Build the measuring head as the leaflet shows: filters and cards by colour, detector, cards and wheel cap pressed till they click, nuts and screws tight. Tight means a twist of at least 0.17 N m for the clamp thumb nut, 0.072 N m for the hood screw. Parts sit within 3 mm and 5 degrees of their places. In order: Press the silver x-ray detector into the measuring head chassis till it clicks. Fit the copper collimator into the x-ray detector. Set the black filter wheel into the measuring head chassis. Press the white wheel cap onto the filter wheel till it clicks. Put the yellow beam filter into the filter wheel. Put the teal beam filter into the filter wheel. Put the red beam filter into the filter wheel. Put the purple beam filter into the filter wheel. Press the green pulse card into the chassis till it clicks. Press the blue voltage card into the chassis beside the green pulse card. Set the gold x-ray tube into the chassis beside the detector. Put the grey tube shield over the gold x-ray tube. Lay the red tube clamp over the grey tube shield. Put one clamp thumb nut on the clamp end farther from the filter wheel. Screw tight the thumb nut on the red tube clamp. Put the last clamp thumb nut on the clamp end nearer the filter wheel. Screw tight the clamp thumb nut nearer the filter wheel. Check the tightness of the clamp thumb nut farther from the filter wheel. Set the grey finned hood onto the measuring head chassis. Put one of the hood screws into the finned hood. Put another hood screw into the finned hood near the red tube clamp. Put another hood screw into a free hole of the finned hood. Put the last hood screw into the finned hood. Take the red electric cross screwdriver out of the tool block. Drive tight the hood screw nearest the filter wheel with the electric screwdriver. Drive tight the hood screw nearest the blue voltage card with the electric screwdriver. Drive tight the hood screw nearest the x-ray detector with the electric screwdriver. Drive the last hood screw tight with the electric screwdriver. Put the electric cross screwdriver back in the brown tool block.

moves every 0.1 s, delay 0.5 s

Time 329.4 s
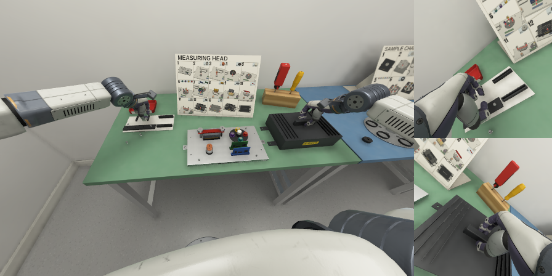C549 R612608371499600503491497600013t515533624i524561626m507561626r490540566l479540560e638559266 L428611382499600500509500400006t517468607i518438608m506456574r490460566l479461559e387543289 E487549

R500496500r500500497l501500498
R500492500l500500498
R500487500r499500497l500500498
R499482500
R499481500501499499500t502522492r500501497l500501498
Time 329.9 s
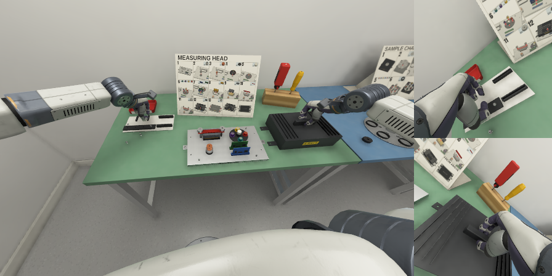C549 R611609371499600502490497600010t515535624i523560625m505560625r491540563l479540557e638559266 L428611382499600500509500400006t517468607i518438608m506456574r490460566l479461559e387543289 E487549

R499480499
R499486500
Rr499501498l500501498
hold
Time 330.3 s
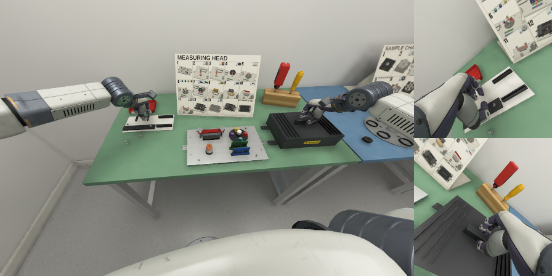C549 R611605371499600502491498600011t515535624i524560625m505560625r490540560l479540554e637559266 L428611382499600500509500400006t517468607i518438608m506456574r490460566l479461559e387543288 E487549

hold
Rt502522491r500502499
hold
R499496499
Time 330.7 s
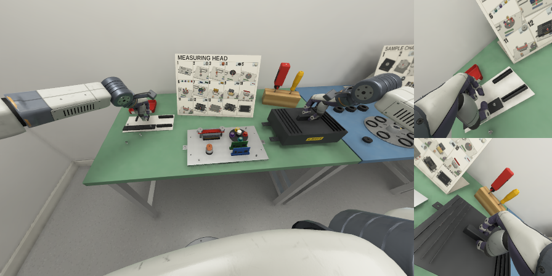C549 R611601371500600503490497599011t515534624i524560625m505560625r490541557l478541552e637559266 L428611382499600500509500400006t517468607i518438608m506456574r490460566l479461559e387543288 E487549

hold
R499496499
hold
hold
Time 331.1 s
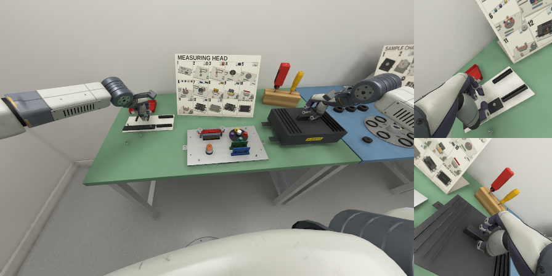C549 R611601371500600503490497599011t515534624i524560625m505560625r490543556l478542551e637559266 L428611382499600500509500400006t517468607i518438608m506456574r490460566l479461559e387543288 E487549

R499489499
R498481499
R491475498
R482475495t501522491
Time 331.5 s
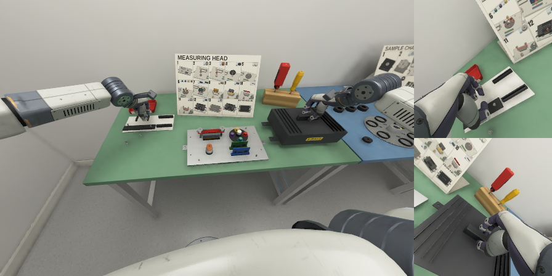C549 R611601371500600503490497599011t515534624i524560625m505560625r490543556l478542551e637559266 L428612382499600500509500400006t517468607i518438608m506456574r490460566l479461559e387543288 E487549

R468480493
R457487492
R449492490
R446493489
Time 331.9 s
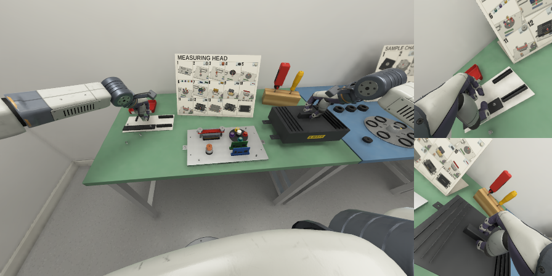C549 R610596370500600503490497599011t515534624i524560625m505560625r490543556l478542551e637558267 L428611382499600500509500400006t517468607i518438608m506456574r490460566l479461559e387543288 E487549

R445493489
R446492489
R446493489
R446493489e487480530
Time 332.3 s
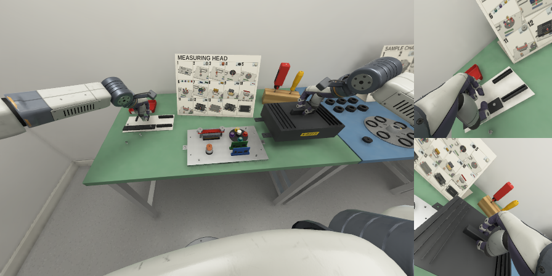C549 R593590367500600503490497599011t515534624i524560625m505560625r490543556l478542551e637556270 L428612382499600500509500400006t517468607i518438608m506456574r490460566l479461559e387543288 E487549

R446493489500499500500e484475533
R447491490
R446493489
R447493490
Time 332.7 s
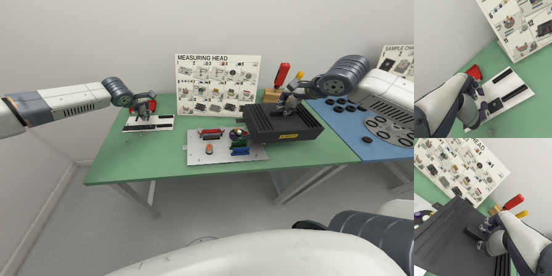C549 R570589363500600503490497599011t515534624i524560625m505560625r490543556l478542551e634551281 L428612382499600500509500400006t517468607i518438608m506456574r490460566l479461559e387543288 E487549

R449493490
R452493490e467477533
R458494491e468480528
R467496493e472486522 L500499499
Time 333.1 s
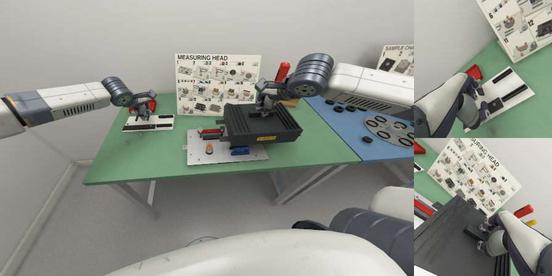C549 R544586358500600503489497599011t515534624i524560625m505560625r490543556l478542551e625541296 L428611382499600500509500400006t517468607i518438608m506456574r490460566l479461559e387543288 E487549

R478502495e481493515
R489506497e490498508
R497504498e496500503
R500500499
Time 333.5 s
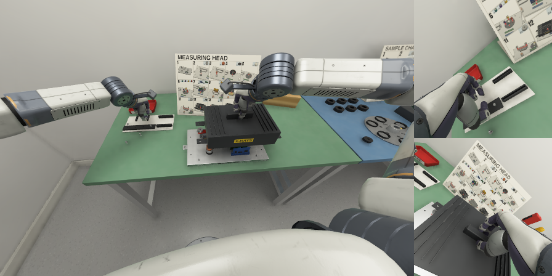C549 R525585354500600503489497599011t515534624i524560625m505560625r490543556l478542551e611532311 L428611382499600500509500400006t517468607i518438608m506456574r490460566l479461559e387543288 E487549

R500497500500499500500
hold
Rt500522491i498488495m501489495
R500497499
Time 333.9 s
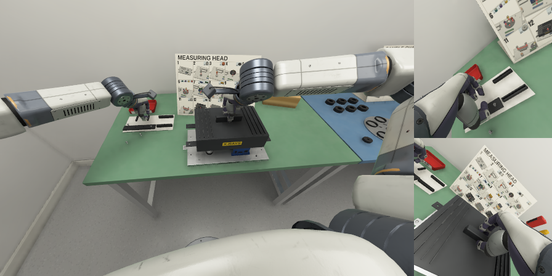C549 R520588353500600503489497599011t515534624i524560625m505560625r490543556l478542551e605531315 L428611382499600500509500400006t517468607i518438608m506456574r490460566l479461559e387543288 E487549

R500500499500501501500
R500504499500502501500
R500507499
R500508499
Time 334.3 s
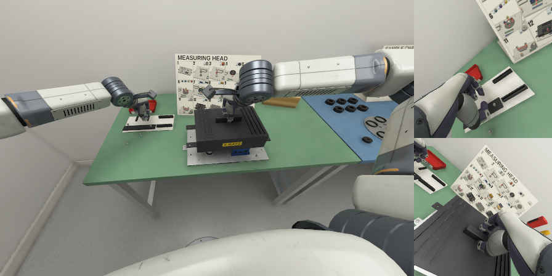C549 R520588353500600503488498599010t515534624i524560625m506560625r490543556l478542551e606531315 L428612382499600500509500400006t517468607i518438608m506456574r490460566l479461559e387543288 E487549

R500509499t503523491i498490496
R500510499
R500511499
R500512498t504523491
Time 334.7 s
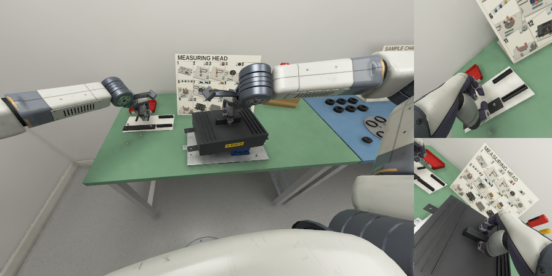C549 R520591353499600502490498599010t512534624i524558625m508561626r490543556l478542551e605532316 L428612382499600500509500400006t517468607i518438608m506456574r490460566l479461559e387543288 E487549

R500511499e497503502
R500510499e497503502
R499506499e500502501
R500504499e498502501
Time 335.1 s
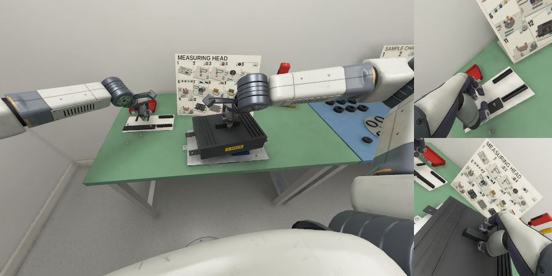C549 R520596353499600502490498599010t513534624i523559625m508561626r490543556l478542551e605535317 L428611382499600500509500400006t517468607i518438608m506456574r490460566l479461559e387543288 E487549

R500502500t505523491e498502501
R500502500e498502501
Re499500500
hold
